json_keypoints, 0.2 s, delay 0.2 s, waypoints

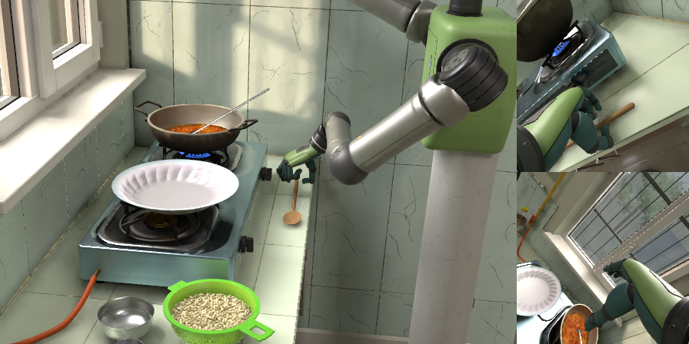R 493 0 621, 40 0 -92, 86 34 38, 96, tips 15 -12 123, 21 106 124, 4 106 125, -13 107 122, -28 104 102. L 418 -224 23, 0 -1 -100, -100 -3 0, 18, tips 17 -24 106, 17 -70 107, 6 -44 75, -10 -40 66, -21 -39 59. Camera 303 1628 837, 11 -92 -39, -99 -13 3
{"right": {"points": [444.9, 0.4, 730.4, 443.3, -19.7, 598.7, 543.2, 19.5, 642.5], "thumb": [14.9, -12.0, 123.1], "index": [21.1, 105.6, 124.2], "middle": [3.9, 106.3, 125.3], "ring": [-12.6, 106.7, 121.6], "little": [-28.2, 104.4, 102.2]}, "left": {"points": [418.2, -222.6, 143.4, 399.3, -224.1, 23.4, 437.0, -223.0, 23.4], "thumb": [16.7, -24.0, 106.4], "index": [16.9, -69.8, 107.3], "middle": [5.9, -43.8, 74.6], "ring": [-10.1, -39.8, 66.0], "little": [-21.1, -38.7, 59.4]}}

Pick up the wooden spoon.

{"left": {"points": [424.6, -222.9, 129.7, 405.8, -224.5, 9.7, 443.3, -223.4, 9.7], "thumb": [16.8, -23.4, 107.1], "index": [16.8, -69.3, 107.7], "ring": [-10.1, -39.9, 65.9], "little": [-21.6, -38.5, 59.9]}}
